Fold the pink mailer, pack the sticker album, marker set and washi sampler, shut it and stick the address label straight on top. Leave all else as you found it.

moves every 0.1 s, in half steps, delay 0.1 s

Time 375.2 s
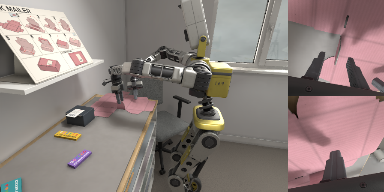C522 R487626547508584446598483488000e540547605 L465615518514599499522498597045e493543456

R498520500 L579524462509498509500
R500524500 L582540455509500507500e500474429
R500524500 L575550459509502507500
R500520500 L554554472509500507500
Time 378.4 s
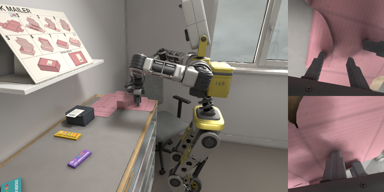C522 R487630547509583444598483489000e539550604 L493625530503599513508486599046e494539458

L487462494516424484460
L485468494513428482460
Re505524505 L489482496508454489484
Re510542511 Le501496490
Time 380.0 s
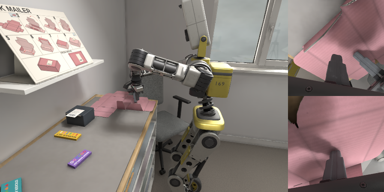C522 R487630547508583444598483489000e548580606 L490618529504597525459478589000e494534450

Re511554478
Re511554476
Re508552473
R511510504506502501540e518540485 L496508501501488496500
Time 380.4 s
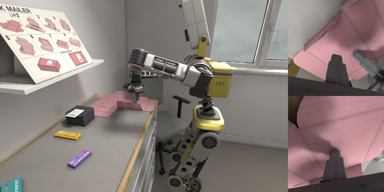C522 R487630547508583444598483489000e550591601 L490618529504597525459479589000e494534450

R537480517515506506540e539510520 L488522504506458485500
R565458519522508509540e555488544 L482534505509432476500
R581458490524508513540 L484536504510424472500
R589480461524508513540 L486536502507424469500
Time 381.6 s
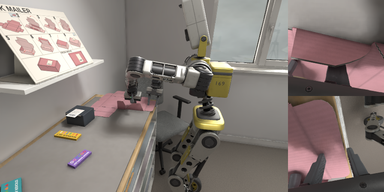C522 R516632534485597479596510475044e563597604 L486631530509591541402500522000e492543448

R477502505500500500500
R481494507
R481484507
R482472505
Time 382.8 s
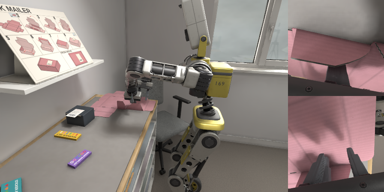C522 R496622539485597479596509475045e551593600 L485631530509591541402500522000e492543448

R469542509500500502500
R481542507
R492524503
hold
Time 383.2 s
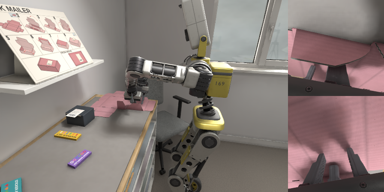C522 R491630540484597479596510475045e551595599 L485631530509591541402500522000e492543448

hold
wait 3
R496502503
hold
R496502501
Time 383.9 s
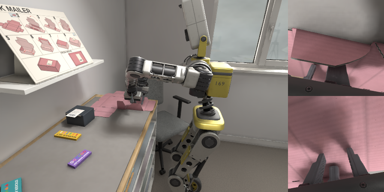C522 R491630540484596479596510475045e551595599 L485631530509591541402500522000e492543448

hold
hold
R528472496 L502528500
R561448491 L502534500
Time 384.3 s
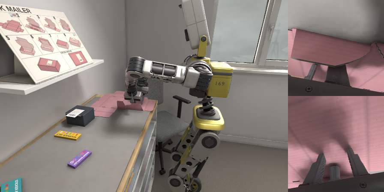C522 R494627539484596479596510475045e552594600 L485631530509591541402500522000e492543448

R589466487500498500500 L502536500
R600498481
R584524483
R557538488
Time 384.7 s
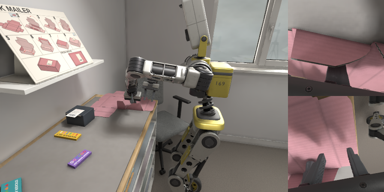C522 R514624536483596479596511476045e560595604 L485631530509591541402500522000e492543448

R525542494
R498538502
R477524507
R467508509
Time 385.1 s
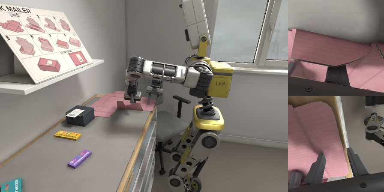C522 R515632535484596479597511476045e563598604 L485631530509591541402500522000e492543448

R475498506
R479494505
R479488505 L504536499
R479482507501502504500
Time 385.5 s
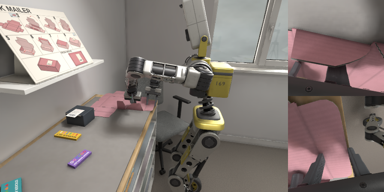C522 R515631535487597479597508477049e562597604 L485631530508591541402499522000e492543448

R477478507
R475476506501502506507
R471470506
R465466507e478482503
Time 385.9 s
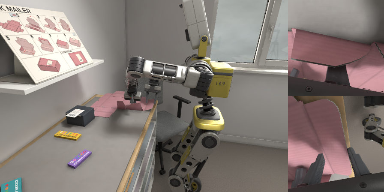C522 R513625536487597479597508478049e559596603 L485631530508591541402499521000e492543448

R453470511
R441478513
R432494516
R430506516
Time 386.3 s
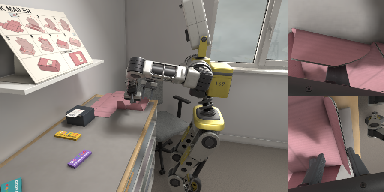C522 R504620538485597479597510477046e553592602 L485631530508591541402499521000e492543448

R436520516
R445532514
R459544510
R473550508
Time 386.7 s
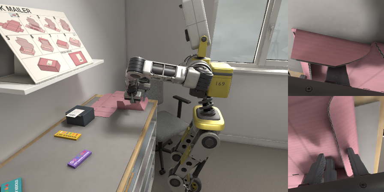C522 R493625540485596479597510476045e551593600 L485631530508591541402499521000e492543448

R484536504
hold
hold
R504478516500488502500
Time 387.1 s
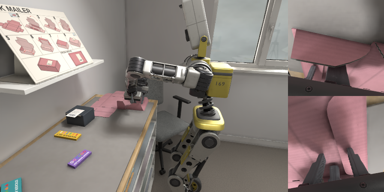C522 R491629540485597479597510477046e551594599 L485631530508591541402499521000e492543448

R513450530501470504500
R517446544503450508500
R518456554505432509500
R518476564507426509500
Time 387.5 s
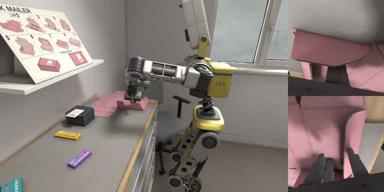C522 R495618549487596476598516512045e554587606 L485631530508591541402499521000e492543448

R516496570507424509500
R517508572509424509500
R517516572511424508500
R514530567513424508500
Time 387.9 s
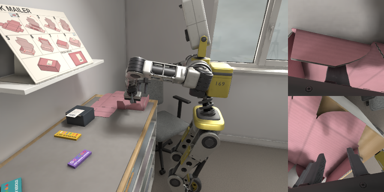C522 R500619564494597478574519565045e562582613 L485631530508591541402499521000e492543448

R511542559515424508500
R507546546517426508500
R504542530517430508500
R502540512511456504500
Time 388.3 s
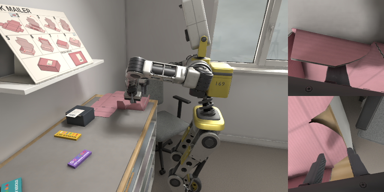C522 R502627574498599488527512596045e566581615 L485631531508591541402499521000e492543448

R498536498
R492524485
R491508479
R494490485
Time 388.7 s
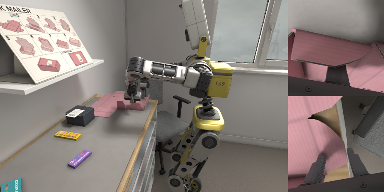C522 R502632572498600490521510597047e565583614 L485631531508591541402499521000e492543448

R494476489
R493466483
R493462477
R490464459
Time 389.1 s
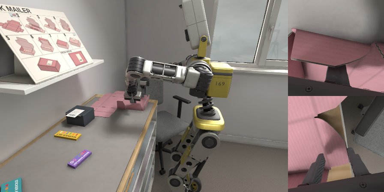C522 R501625570498600491521509597047e562581613 L485631531508591541402499521000e492543448

R486472443
R484490432
R482506436
R486518445
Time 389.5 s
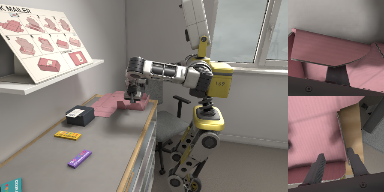C522 R499622557498600490520510597046e553583608 L485631531508591541402499521000e492543448

R487530455
R489542467
R493546479
R495532491
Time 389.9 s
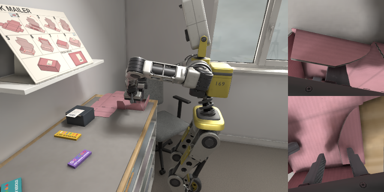C522 R497629550498599490521510597046e550587603 L485631531508591541402499521000e492543448

hold
hold
R476466532
R455430563
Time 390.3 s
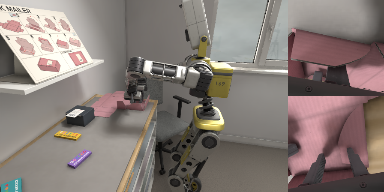C522 R495627552498599490520510597045e550586604 L485631531508591542402499521000e492543448

R432438585
R419472593
R422504600
R434528603
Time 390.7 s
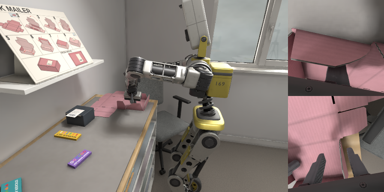C522 R480619571498599489521511597045e546579605 L485631531508591542402499522000e492543448

R458546585
R476556556
R488556526
R492544503
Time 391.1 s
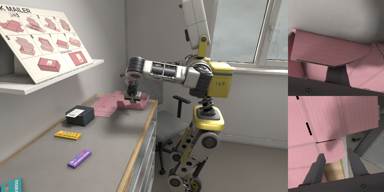C522 R474629584498599489521511597045e545580604 L485631531508591541402499522000e492543448

R494526487
R493508481
R494488487
R496472488
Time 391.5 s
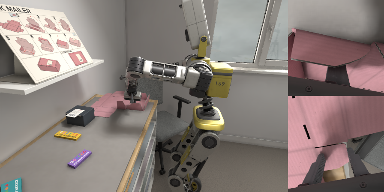C522 R474631582498600490521510597047e545581603 L485631531508591541402499522000e492543448

R493460483
R492458475
R487462453
R484472434
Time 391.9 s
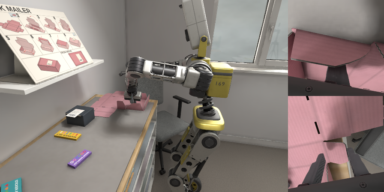C522 R473621577498600491521509597047e542577602 L485631531508591541402499522000e492543448

R481490424
R482506430
R485522440
R486536449
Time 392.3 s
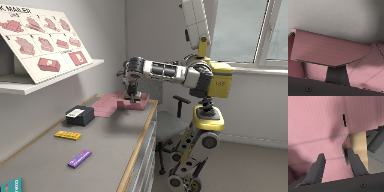C522 R469621562498599490520510597046e536578595 L485631531508591541402499522000e492543448

R489548465
R491550477
R495532491
R498514498
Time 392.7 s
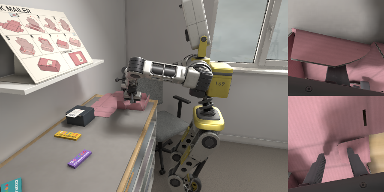C522 R468630556498599490521510597046e534582591 L485631531508591541402499522000e492543448

hold
hold
R500480516
R505456536 L504534497
R509464563506500499500 L504522497
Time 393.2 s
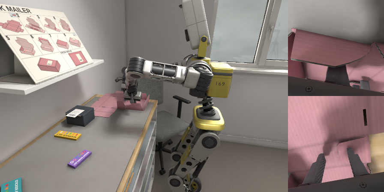C522 R468626558498599490521510597045e535580593 L485631531508591542402499522000e492543448

R514492581512500496477 L504510497496500501500
R512506565512500496500 L504496497498500502500
R508506537512500498465 L504482497
R504504516 L502470500501500504500
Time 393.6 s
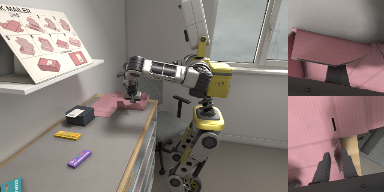C522 R471624572499600497521503598009e539577599 L486630530508591541402499521000e492541448

R505502503504500499500 L502468500
R526504496 L500470498500500502500
R551504488 L499472494500500502500
R576502483 L501472490501500504500
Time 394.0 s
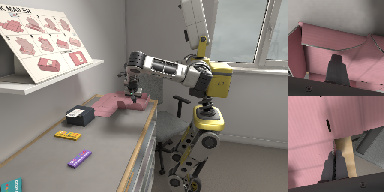C522 R475624573500600500521500598002e542578602 L485623530506591541402497521000e493535446

R594502476 L500474486
R596504466 L499480480500498502500
R588502455500502498500 L498484476500498502500
R574502437 L498490472
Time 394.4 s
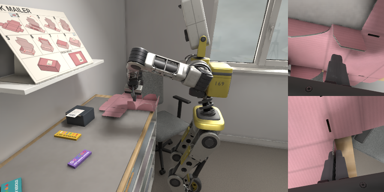C522 R495624566499600501521500598002e553581609 L486617526503591541402495520000e495530441

R559502421 L498494470500500502500
R549504408498500498500e474510477 L500500470501500504500
R543504407e462498473 L500502470
R535504420e460490474 L498506470500498502500
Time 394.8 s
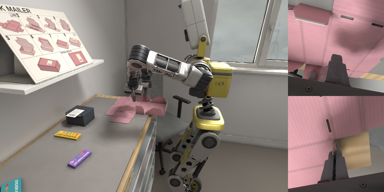C522 R508624549500600501522499597002e548582605 L485616520501591542402492519000e496528436

R525504438 L498510472500498502500
R513504464498500500500 L498516476
R504502487498500500540 L499522480500498502500
R499496496498500500540 L500528488500498502500
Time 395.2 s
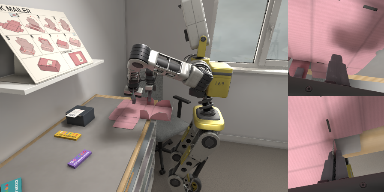C522 R513624538500600500523500597004e544582601 L485619514500591542402491518000e496528432

R494484503498500500526e495478507 L499528496501500504500
R486458528498500500500e504454526 L500532498
R478444556496500501500e524452541 L500532498500498502500
R465468580492500501500 L500526500500498502500
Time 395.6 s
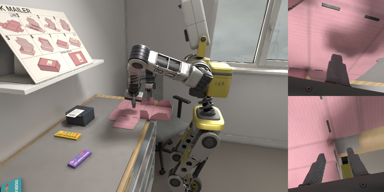C522 R511618542500600499522501597045e546575606 L485626512498591542402489518000e495529435

R455506596492500501500 L500520500500500502500
R452536600494500501500 L500524500500500502500
R455550592494500503500 L500526500
R464554572494500503500 L500522500
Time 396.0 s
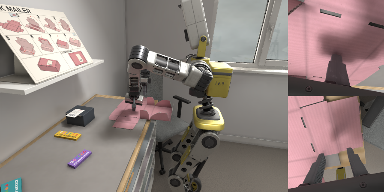C522 R501620563499600493523507597045e557574614 L485631512496590543402488517000e495530438

R473548552494500503500 L500522500
R484530529
R493512509 L500522500
hold
